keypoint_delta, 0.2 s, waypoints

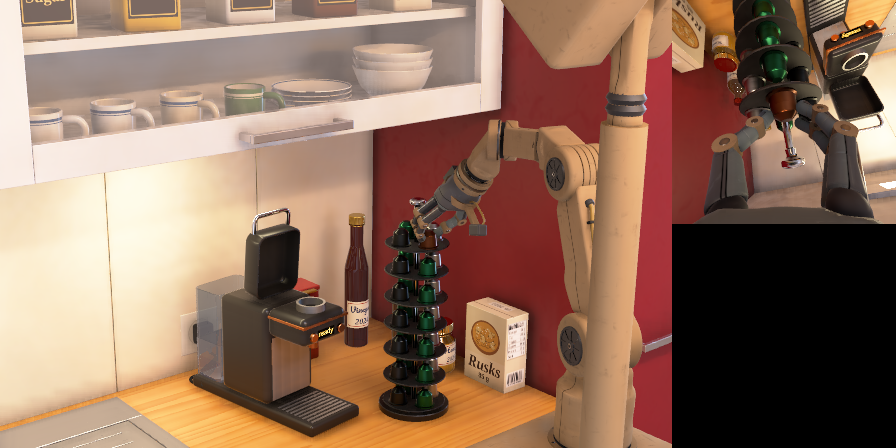R 157 529 1783, -43 78 46, -84 -16 -51, 21, tips 0 -18 122, 10 19 123, -10 17 123. Camera 1767, 0 28 96, 100 0 0

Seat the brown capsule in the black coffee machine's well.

R500500500484497490516503510t500508498i500492498m500494498
